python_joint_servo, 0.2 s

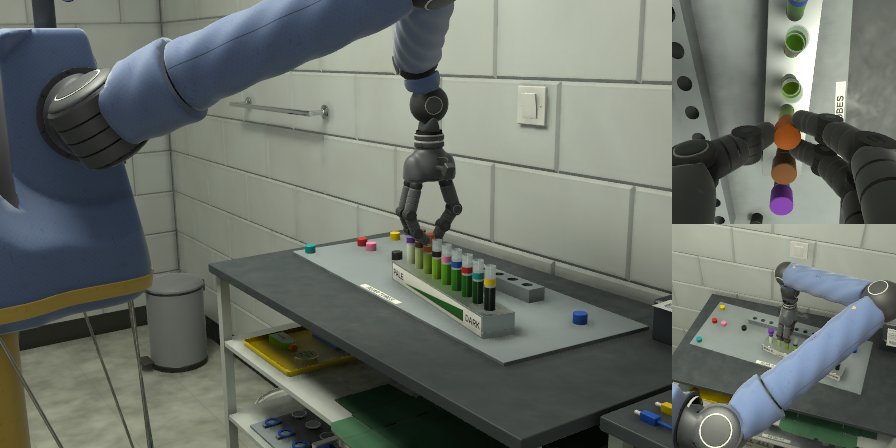R joints 122 42 -126 113 -69 16 -11, 714 -271 135, 0 0 -100, -98 22 0, 13, tips 0 -19 176, 15 17 177, -15 16 177. Torso joints 629. Camera -297 -1522 523, 52 83 -22, 84 -54 -3
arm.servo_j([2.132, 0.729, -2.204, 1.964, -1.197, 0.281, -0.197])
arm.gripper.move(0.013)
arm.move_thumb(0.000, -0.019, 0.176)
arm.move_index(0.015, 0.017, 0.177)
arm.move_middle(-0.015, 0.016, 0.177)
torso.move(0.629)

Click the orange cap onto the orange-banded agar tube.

arm.servo_j([2.125, 0.731, -2.207, 1.965, -1.193, 0.275, -0.197])
arm.gripper.move(0.000)
arm.move_thumb(0.000, -0.009, 0.172)
arm.move_index(0.015, 0.009, 0.175)
arm.move_middle(-0.015, 0.009, 0.174)
torso.move(0.628)
